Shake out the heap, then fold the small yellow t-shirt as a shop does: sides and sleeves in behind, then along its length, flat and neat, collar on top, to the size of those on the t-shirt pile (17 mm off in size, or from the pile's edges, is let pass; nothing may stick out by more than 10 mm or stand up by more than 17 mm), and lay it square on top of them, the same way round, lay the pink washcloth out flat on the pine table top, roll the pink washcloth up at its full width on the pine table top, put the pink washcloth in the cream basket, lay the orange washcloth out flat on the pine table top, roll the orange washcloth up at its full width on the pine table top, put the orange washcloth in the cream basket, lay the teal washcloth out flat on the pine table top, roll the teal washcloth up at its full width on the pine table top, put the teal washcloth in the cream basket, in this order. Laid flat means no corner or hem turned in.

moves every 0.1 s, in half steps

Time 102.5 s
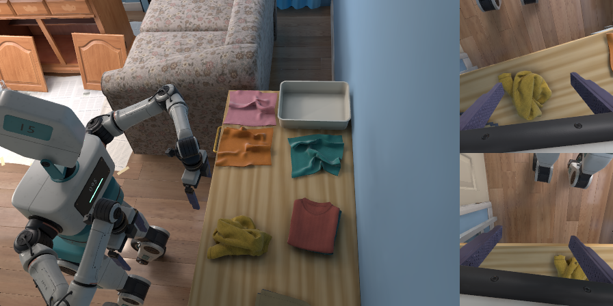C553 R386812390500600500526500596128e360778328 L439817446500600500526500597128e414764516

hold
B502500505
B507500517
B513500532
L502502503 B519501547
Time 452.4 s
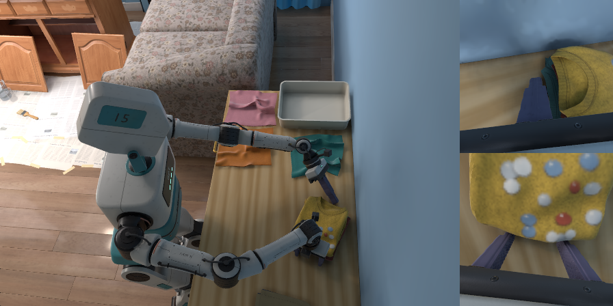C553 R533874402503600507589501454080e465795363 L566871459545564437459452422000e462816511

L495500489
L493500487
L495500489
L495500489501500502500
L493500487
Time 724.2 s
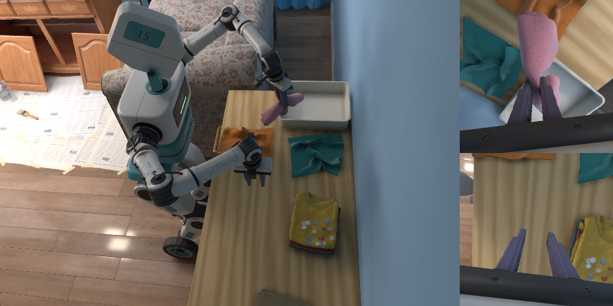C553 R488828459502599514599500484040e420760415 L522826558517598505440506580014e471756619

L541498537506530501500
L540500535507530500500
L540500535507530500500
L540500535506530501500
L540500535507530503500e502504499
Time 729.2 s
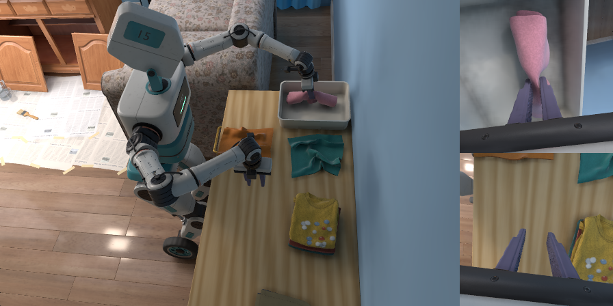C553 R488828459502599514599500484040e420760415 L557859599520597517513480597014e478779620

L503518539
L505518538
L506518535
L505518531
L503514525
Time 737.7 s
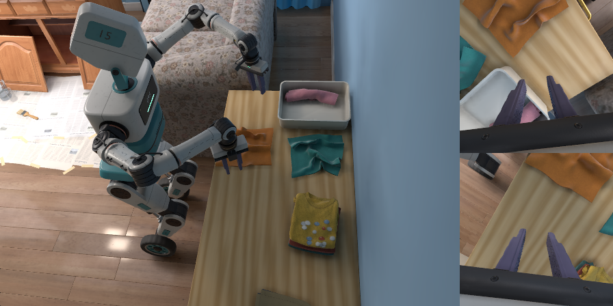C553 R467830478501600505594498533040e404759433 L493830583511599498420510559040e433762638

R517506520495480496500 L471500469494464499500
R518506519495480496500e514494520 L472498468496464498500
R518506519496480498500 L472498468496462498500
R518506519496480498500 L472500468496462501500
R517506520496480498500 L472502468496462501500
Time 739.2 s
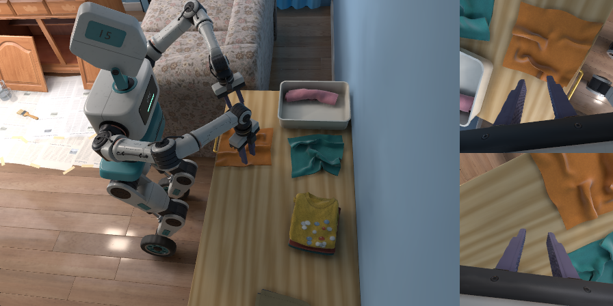C553 R481836496503600499561499580040e419763452 L470832556519598495411515457040e432752629

R516512523499482498500 L471512467492462499500
R517514524499480498500 L471512467492462499500
R517514524500480500500 L473514465490464497500
R517514524500480500500 L473516465490464497500
R516514526499480498500 L473516465492464499500e500484466
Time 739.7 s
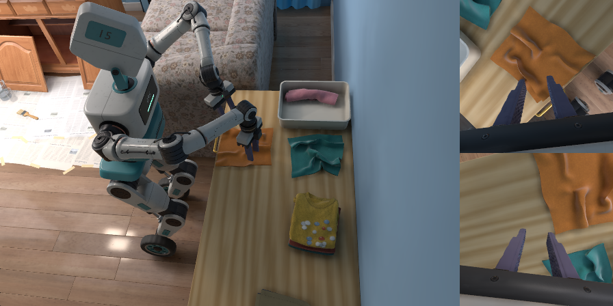C553 R486840502503600500545499589040e423767459 L463836547523597494432512428040e433749621

R516514526499480498500 L473516465492464499500e499482461
R516516526500480500500 L473518465490462497500
R516518526500480500500 L473518465490462497500
R517516524499480498500 L473518465490464500500
R516516526499482498500 L472518468492464499500
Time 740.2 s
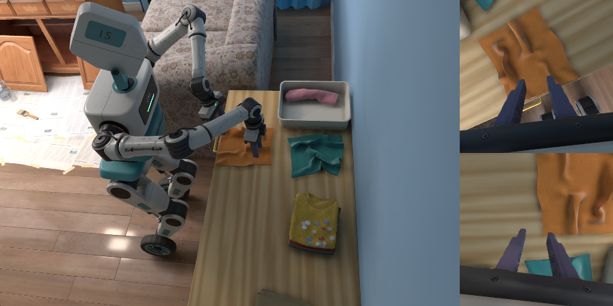C553 R490844509503600499527500596040e426771467 L455841537526596495461506408040e433745610

R516514526500482500500 L473520470492466499500
R513514522500484500500 L477518472492470499500
R510512517500488500500 L482514478494478499500
R508508511499492498500 L487508485496484498500
L493504490
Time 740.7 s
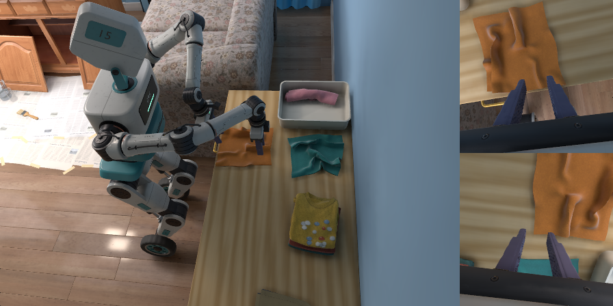C553 R493847514503600499514500599040e428775474 L450845531529596496484501401040e432744599

R501500502500498500500
hold
hold
hold
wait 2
L502498499
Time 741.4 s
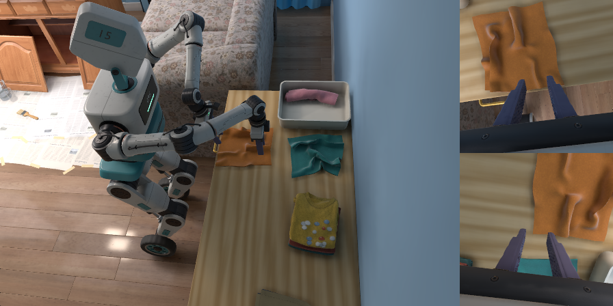C553 R494848515503600499513500599040e428775475 L449845530529596496486500401040e432744599

hold
hold
hold
R501506504 L500508497500498500500
R503514508500498500500 L500516490501496502500
R505524511500496500500 L501526484501496502500
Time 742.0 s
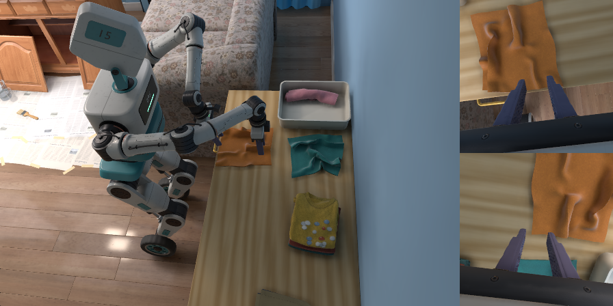C553 R494850516503600499512500599040e429776476 L449847529529596497488500401040e433745597

R507528513500494500500 L503534480500494500500
R506534515500494500500 L502540479498494501500
R508538514500494500500 L502544479498494501500e506520464
R507542513500494500500 L500546483500492500500
R505544511500494500500 L500546486500492500500
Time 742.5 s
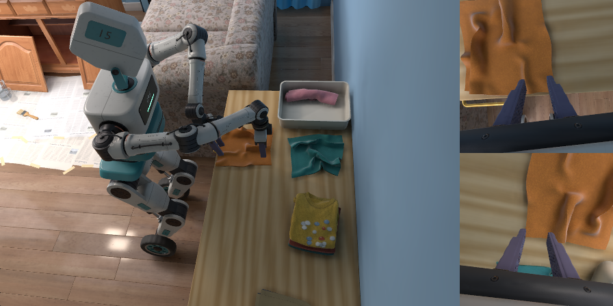C553 R496860519502600500506500600040e430782481 L450859524528596499495500400040e435751587

R504544509501494502500 L501548492
R503544505 L503548493498498501500
R502544503 L501544494
R503540500 L500538497500498500500
R501532502499498498500 L500530500
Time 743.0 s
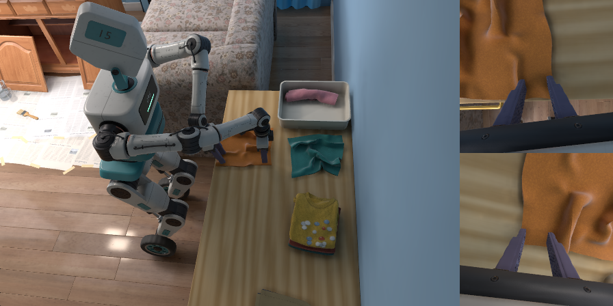C553 R496871520501600500504500600040e430790486 L450870522527596499497500400040e437759582

R501524502 L502522499
L500512500
R500504500
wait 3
R500500500500500500497
R500502500500500500496
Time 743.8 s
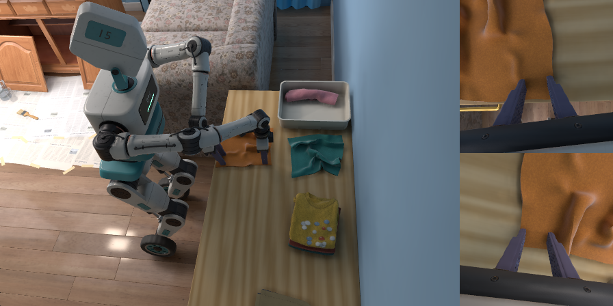C553 R496874521502600500503500600040e430792486 L450873522527596499497500400040e437760581

R500504500500500500509 L500502500
L502504499
R500504500
R500506500 L501504502
R500506500
hold
R500506500
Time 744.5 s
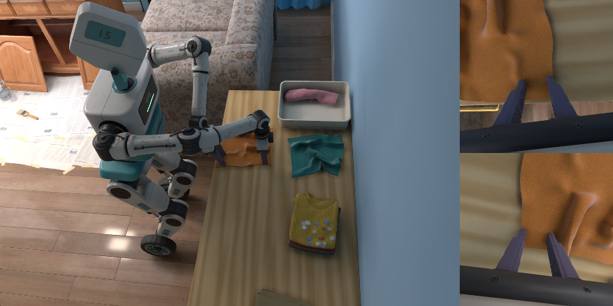C553 R496874521502600500503500600039e430792486 L450873522527596499497500400040e437761581

hold
hold
R500506500500500500491 L500504500500500500491
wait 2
L503506500
L503504500500500500491
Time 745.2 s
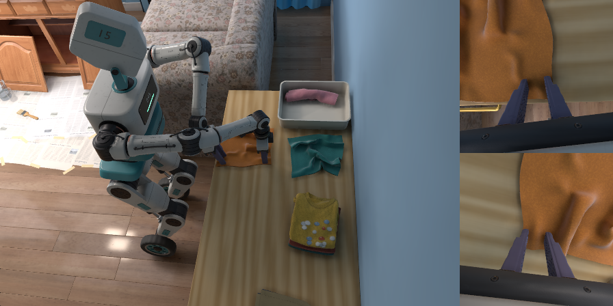C553 R496874521503600501503499600031e430792486 L450873522528596499497500400031e437761581

R500506500498500501491 L501504502
L500506500501500502491
R499508498498500501491
L500504500500500500494
R499506498500500500494
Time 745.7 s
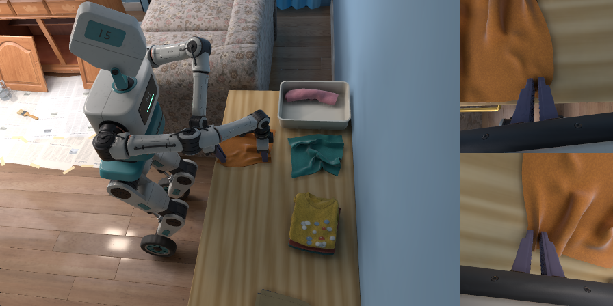C553 R496874521502600500503500600013e430792486 L450873522528596499497500400008e437761581

L498506501500502500497
R500506500500500500497
L498506501501500502497
R500506500
L500508500
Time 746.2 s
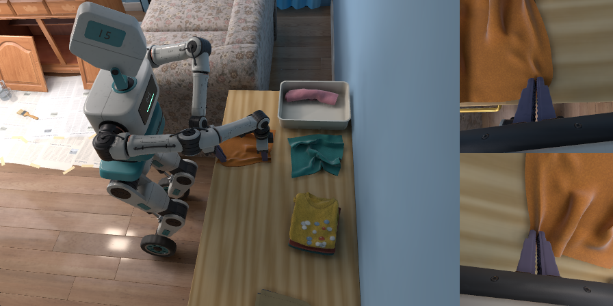C553 R496874521503600500503499600004e430792486 L450873522528596499497500400005e437761580

R500506500498500501497
R500508500 L498506501
hold
hold
hold
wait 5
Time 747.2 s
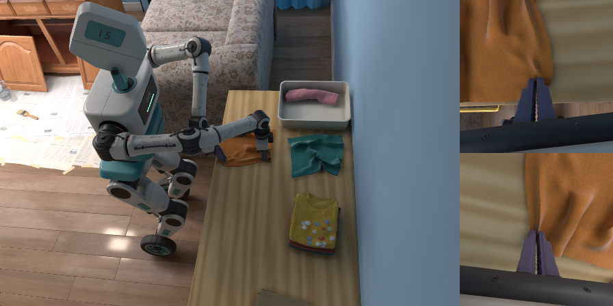C553 R496874521502600500503500600004e430792486 L450873522528596499497500400005e437761580

R498496501504500502500 L500496503503502500500
R500482503508502501500 L499482506507502503500
R500462503513504501500 L499462508511504502500
R498446501514506500500 L495448511514506500500
R498436501519508499500 L496438515519508499500
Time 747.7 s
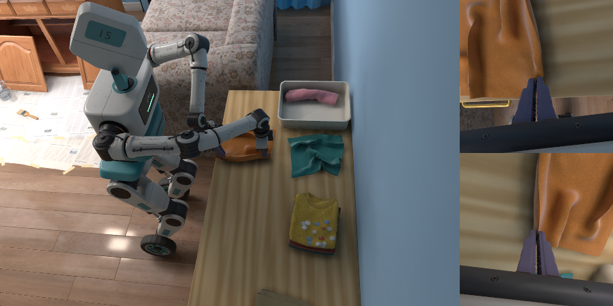C553 R496865521503599510507490599004e430788479 L450864524528596507493509401004e436757581

R500432500522510499500 L498434518522510499500
R502430499520514500500 L502432523522514499500
R500432497520518500500 L504434527520520500500
R499434496520522500500 L505436531519522499500
R499434491520526500500 L507438534519524499500
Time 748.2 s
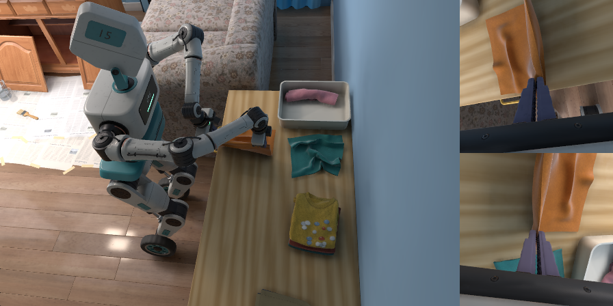C553 R496846520507596527523472593004e427780465 L451846531531593520477527407004e432748583

R498436487519528499500 L509438533519528499500
R497440485518530497500 L512440533518530497500
R496444483516530498500 L515444531517530496500
R496450481513530498500 L520448528515530497500
R499452478513532498500 L526454526513532498500
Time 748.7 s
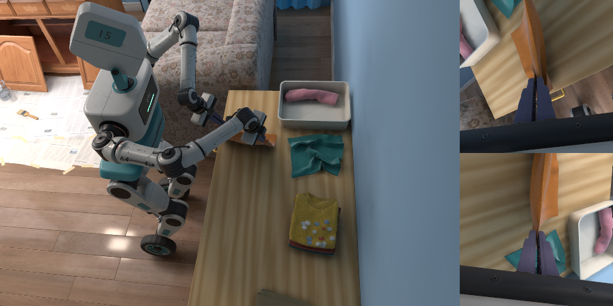C553 R495831516519591537546458578004e421773450 L455830540540589523453541422004e428740592

R501456477512534496500e470470458 L530458525510532497500
R502460479509532496500e473472465 L536460523509532496500e489482543
R504462478508532497500e475478471 L538460522509532496500
R504464478508534497500 L543464519509534496500
R504468478508534497500 L547468518507534495500
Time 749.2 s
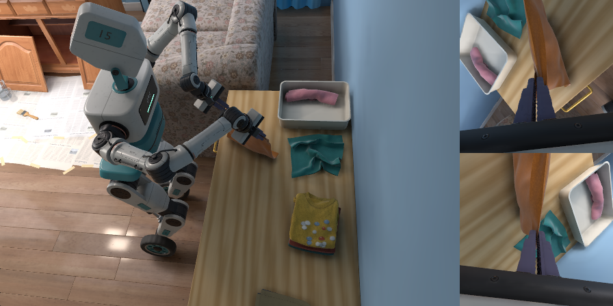C553 R496820509534587536566450556004e413767441 L466819546550585516433549444004e426736604

R505470479508534497500 L549472517507534495500
R504472482506534498500 L549474514507534495500
R504474482505534497500 L553474512504532495500
R504476482504534495500 L556476509504534495500
R508478484504534495500 L559478507504534495500
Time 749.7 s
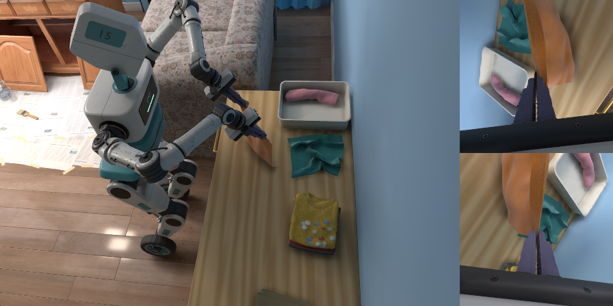C553 R497813504548583527578445530004e408761437 L480812549556583502422554469004e426738617

R511480485503534498500 L564480503504534495500e504516537
R512482486503534498500 L567482501502534496500e505518531
R513482488502534496500 L569482500502532496500
R515484490502532496500 L569486497502532496500
R517488490500530497500 L568486496502530496500
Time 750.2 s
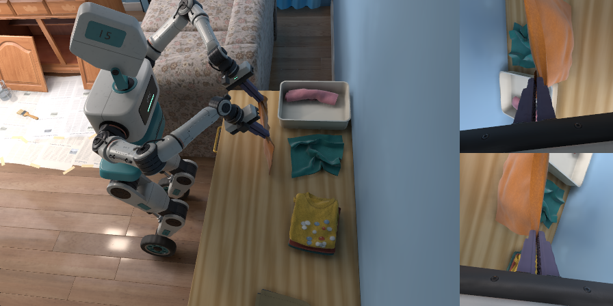C553 R501808501557581513582442504004e407755440 L499808549557581487418557495004e429745625

R519490492500528497500e507478527 L563490495502528496500
R515492494502524499500e506480525 L555492495500524497500
R511494495502520499500 L543496494500518497500
R509498496500514500500 L530496493500514497500
L517498496
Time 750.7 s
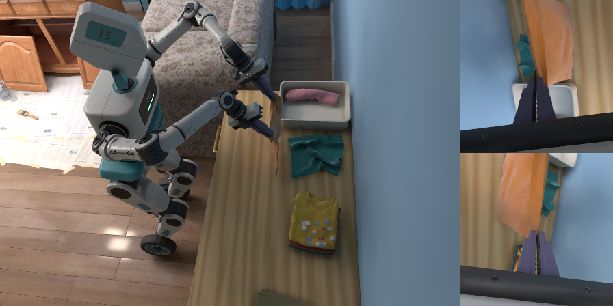C553 R505806500559581503581442489004e409751447 L511806547555580477419558510004e433751626

R502498499
hold
R500500500502502499500
hold
hold
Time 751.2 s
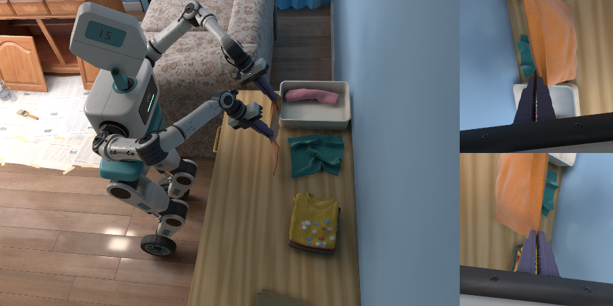C553 R505806500559581503580441488004e409751447 L511806547555580477420558510004e433751625

R499500498500500500500 L498500501500502500500
hold
hold
hold
hold
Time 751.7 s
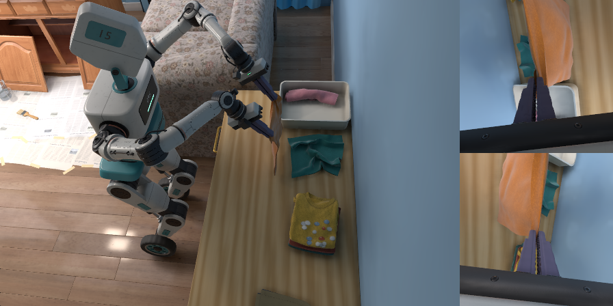C553 R505806500559581503580441489004e409751447 L511806547555580476420558511004e433751626

hold
hold
hold
hold
hold
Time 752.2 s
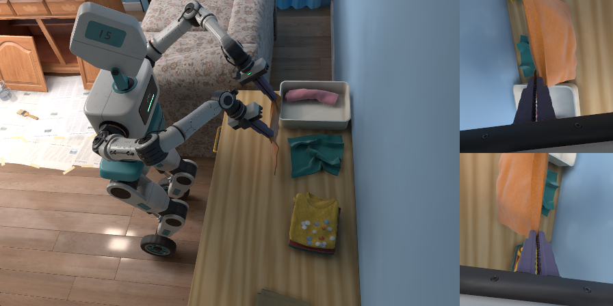C553 R505806500559581503580441489004e409751447 L511806547555580476420558511004e433751626

hold
hold
hold
hold
hold
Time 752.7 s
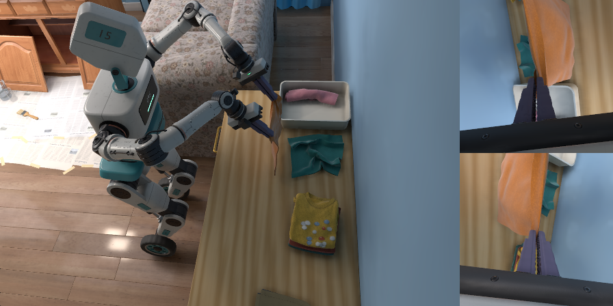C553 R505806500559581503580442489004e409751447 L511806547555580476420558511004e433751626

hold
hold
hold
hold
hold
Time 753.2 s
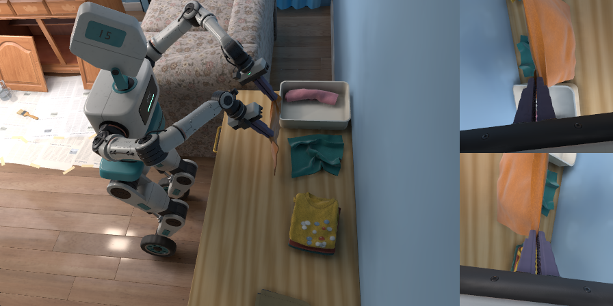C553 R505806500559581503580442489004e409751447 L511806547555580476420558511004e433751626

hold
hold
hold
hold
hold
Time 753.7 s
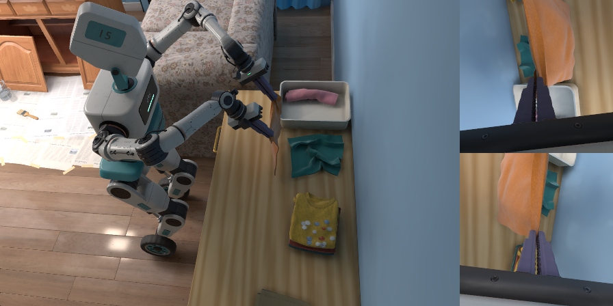C553 R505806500559581503580442489004e409751447 L511806547555580476420558511004e433751626

hold
hold
hold
hold
hold
hold
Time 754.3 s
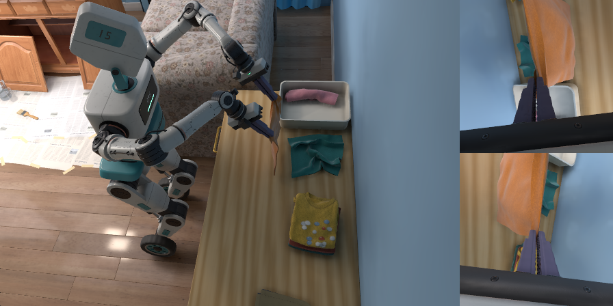C553 R505806500559581503580442489004e409751447 L511806547555580476420558511004e433751626

R507500500 L508502497
R517504500499500498500 L517504496
R526518499 L525518494
R529532496500500500500 L529530496
R515544497 L513544498
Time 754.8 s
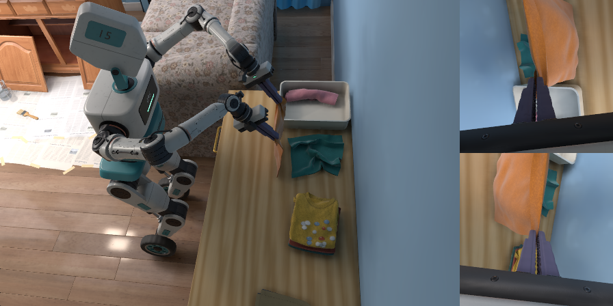C553 R510811499559581503580442489004e412753449 L516811546555580477419558511004e435754623

R493550500501500502500 L493550500501502502500
R471548504501500504500 L471548504501500504500
R455544505500500507500 L455542505500500507500e494498516
R449542507501500509500 L449542507501500509500
R450542506501502512500 L449544507503500510500
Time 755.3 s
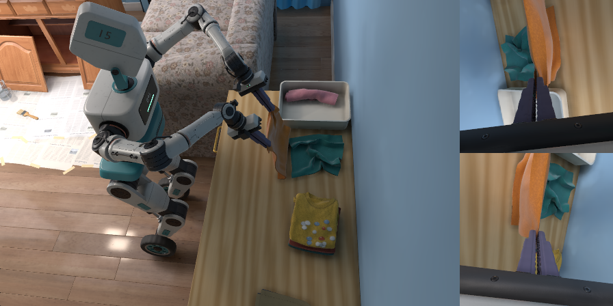C553 R500824500555584503583446489004e412756445 L506824547551583477417554511004e435756626

R452544505502502513500 L451546508502500513500
R450546506503500515500 L451546508503502515500
R447544506502500516500e497504492 L449544507502502516500
R447544506503500518500e499504496 L447544506502500516500
R449544507503500518500 L447544508503500518500
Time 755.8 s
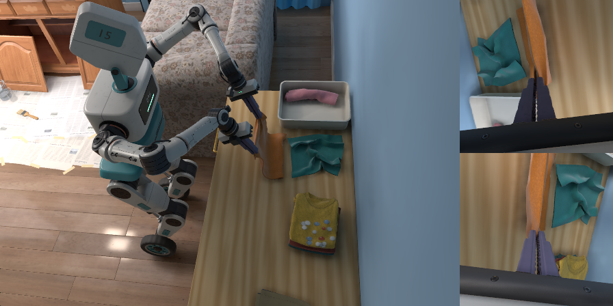C553 R486836502543590505590458488004e411758442 L492836549539590478410542513004e435758630

R447546506501500519500 L449544507503500518500
R447544506501500519500 L449544507503500518500
R449544507503500518500 L449544507504500519500
R447546506504500519500 L449546507502500520500e504512499
R449544504502502520500 L450544506502500520500
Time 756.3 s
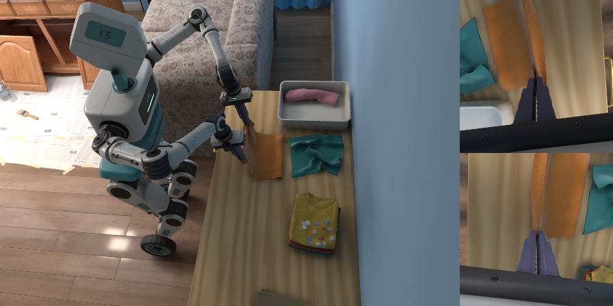C553 R473847504529595507595472487004e411762440 L480847551524595481405527513004e436762631

R449544507502500523500 L449544507503500522500
R449546507502500523500 L447546508503500522500
R450546506503500522500 L449546507503500522500
R449544504505500524500 L449544507505500524500
R452542505503500525500e510518507 L453540507503500525500
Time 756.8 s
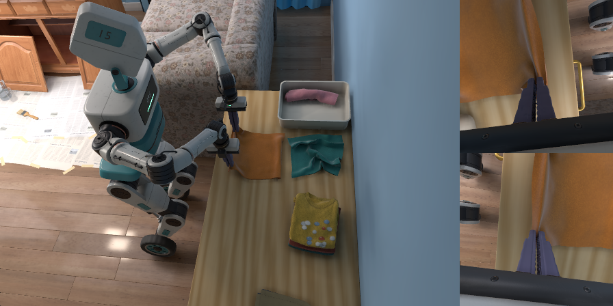C553 R458861506506599510599495487004e414769440 L464861553502599484401504514004e438768630

R459538505502500523500e513518511 L459536505502500523500
R469528505501500519500 L468530503501500519500
R478520503503500515500 L477522502502500513500
R487510502501500509500 L487510502503500508500
hold
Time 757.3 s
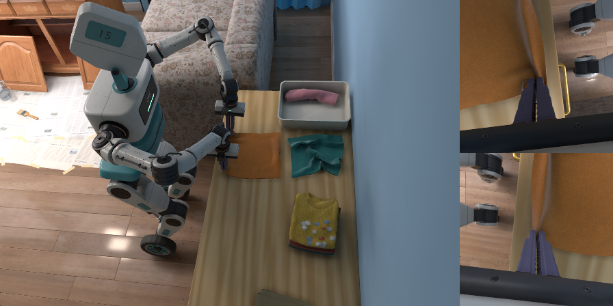C553 R452867507493599512599509487004e416773442 L458866554489598486401491514004e440773629

R500500500
hold
hold
hold
R498504501501500504500 L500504500501500504500
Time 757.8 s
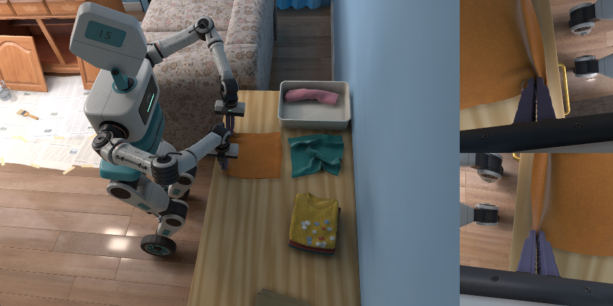C553 R452867507492599511599509487004e416773442 L458866554489598486401491513004e440773629

R496508501501500509500 L498508501500500507500
R496512501501500509500 L497512502500500510500
R494514499500500507500 L495514503501500509500
R496516498500500500500 L497518502500500500500
R498518497499500491500 L500520503500500490500
